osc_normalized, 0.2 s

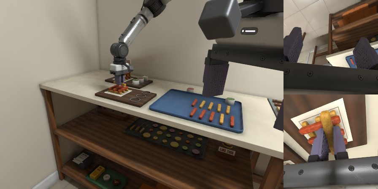R 394 -494 84, 0 0 -100, 90 43 0, 13. L 461 229 265, 0 0 -100, 0 -100 0, 94. Base. Camera 680 354 346, -42 -84 -35, -90 44 4

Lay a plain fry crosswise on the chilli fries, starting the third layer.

[0.105, -0.080, 0.014, 0.004, 0.005, 0.207, 0.78, 0.000, 0.000, 0.000, 0.000, 0.000, 0.000, -1.00, 0.000, 0.000, 0.000]
